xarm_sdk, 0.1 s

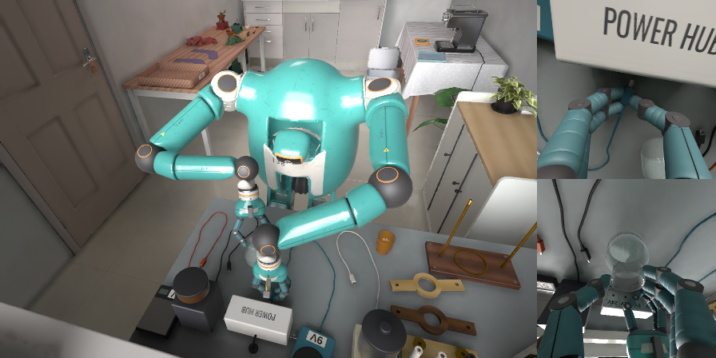R 352 -80 95, 37 13 -92, -36 93 -1, 40, tips 0 -28 145, 12 29 147, -12 28 146. L 473 8 41, 3 2 -100, 11 -99 -2, 5, tips 0 11 143, 12 -10 147, -12 -12 144. Base. Camera 881 147 828, -73 -23 -65, -26 96 -5
right.set_servo_cartesian([352.4, -79.9, 94.8, -179.2, 23.2, -158.6])
right.set_gripper_position(267)
right.move_thumb(0.0, -28.1, 145.0)
right.move_index(11.5, 28.8, 146.5)
right.move_middle(-11.5, 28.3, 146.4)
left.set_servo_cartesian([473.1, 7.8, 40.9, -179.1, -1.7, 6.1])
left.set_gripper_position(34)
left.move_thumb(0.0, 11.1, 143.2)
left.move_index(11.5, -10.1, 146.6)
left.move_middle(-11.5, -12.0, 144.3)
base.move(0.0, 0.0, 0.0)

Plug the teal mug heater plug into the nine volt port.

right.set_servo_cartesian([352.5, -80.2, 95.1, -179.2, 23.2, -158.6])
right.set_gripper_position(165)
right.move_thumb(0.0, -16.8, 141.9)
right.move_index(11.5, 19.6, 144.4)
right.move_middle(-11.5, 20.2, 144.4)
left.set_servo_cartesian([475.8, 8.7, 39.8, -179.2, -2.2, 8.3])
left.set_gripper_position(0)
left.move_thumb(0.0, -12.8, 129.1)
left.move_index(11.5, 13.1, 134.1)
left.move_middle(-11.5, 4.7, 136.6)
base.move(-0.1, 0.0, 0.0)
